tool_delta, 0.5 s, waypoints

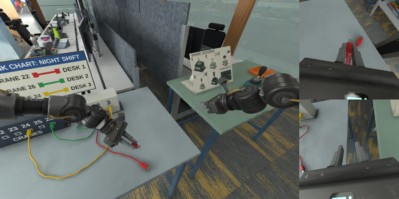R 243 413 454, -44 67 60, 81 0 58, 33. L -73 519 309, 71 68 -18, -24 0 -97, 17. Base. Camera 1451, 0 64 77, 100 0 0

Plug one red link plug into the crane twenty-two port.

R500500500 L439531394539500464483 B500500500
